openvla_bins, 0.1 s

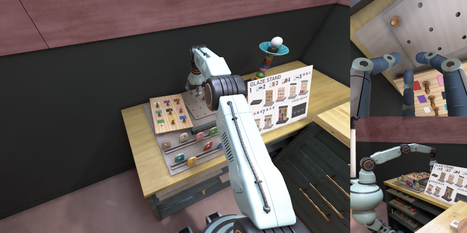R 122 -145 924, 5 61 79, -61 64 -46, 28, tips 0 -22 146, 19 11 147, -19 11 147. Base. Camera 697, 0 -66 -75

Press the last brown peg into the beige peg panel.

141 127 132 129 130 130 51 128 128 128 128 128 128 128 128 128 128 128 128
